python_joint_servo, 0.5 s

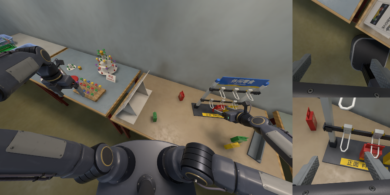R joints 121 50 82 110 -37 24 -53, 369 -529 227, 74 8 -67, 17 -98 6, 84. L joints 18 3 -2 93 -19 78 -17, 370 411 402, 0 0 -100, 0 -100 0, 110. Torso joints 566. Base. Head 0 54. Camera 44 -1 830, 58 0 -81, 0 -100 0
right.servo_j([2.110, 0.872, 1.431, 1.915, -0.641, 0.418, -0.920])
right.gripper.move(0.084)
left.servo_j([0.314, 0.057, -0.035, 1.620, -0.334, 1.354, -0.295])
left.gripper.move(0.110)
torso.move(0.566)
base.move(0.000, 0.000, 0.000)
head.move(0.002, 0.950)

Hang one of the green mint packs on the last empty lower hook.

right.servo_j([2.019, 0.768, 1.558, 2.048, -0.631, 0.639, -0.968])
left.servo_j([0.314, 0.056, -0.035, 1.618, -0.333, 1.357, -0.295])
head.move(0.003, 0.950)
